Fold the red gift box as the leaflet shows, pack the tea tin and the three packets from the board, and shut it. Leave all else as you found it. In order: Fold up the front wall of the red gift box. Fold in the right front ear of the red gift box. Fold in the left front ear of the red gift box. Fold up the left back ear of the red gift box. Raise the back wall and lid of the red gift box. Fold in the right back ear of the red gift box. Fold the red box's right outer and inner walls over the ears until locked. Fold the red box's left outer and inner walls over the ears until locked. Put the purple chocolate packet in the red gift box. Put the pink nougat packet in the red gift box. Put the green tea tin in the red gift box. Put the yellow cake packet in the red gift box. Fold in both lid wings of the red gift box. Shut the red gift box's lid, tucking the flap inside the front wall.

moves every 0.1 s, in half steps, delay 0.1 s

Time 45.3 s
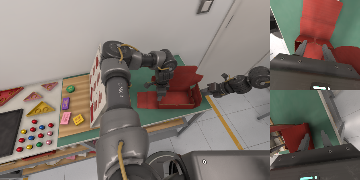C557 R598679358451582529586551499040e682591317 L530676352501600501501499600054e478580335

R445482517522516520500
R431498516523516500500e459534521
R431508516522516477500
R441518512514510455500
R453524510508506440500
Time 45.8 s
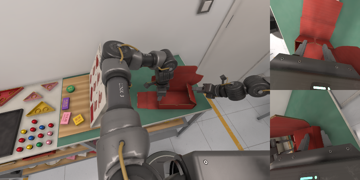C557 R586674361453572551583555499040e677598319 L530676352501600501501499600054e478580335

R463528509503502437500
R478534510500500441500
R495542510499500449500
R501550508497500463500
R513546506496502478500
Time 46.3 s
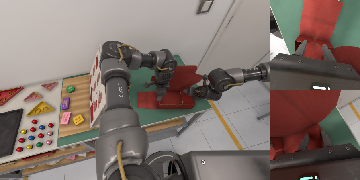C557 R578680362493582556600509499041e640595334 L530676352501600501501499600054e478580335

R525534504497502492490
R523520505497500499467
hold
hold
hold
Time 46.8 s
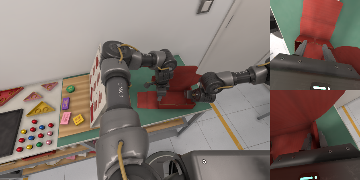C557 R581686361499583556600501499023e636598334 L530676352501600501501499600054e478580335

hold
L494534502
hold
hold
R498516505498500501497
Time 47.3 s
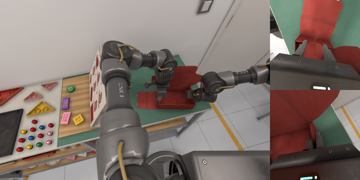C557 R582685361501583556600500499009e636598334 L530676353501600501501499600054e478580335

R499524504
R499534504497500499504
R499538504e492514496
R499544504
R500544506
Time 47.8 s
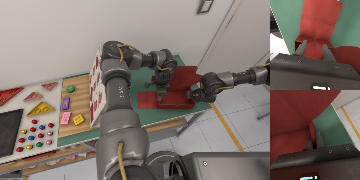C557 R582687361501583555600499499010e636598334 L530676352501600501501499600054e479580335

R498546507
R499546509
R499546509
R500506511500500500500 L500508511498500501500
hold
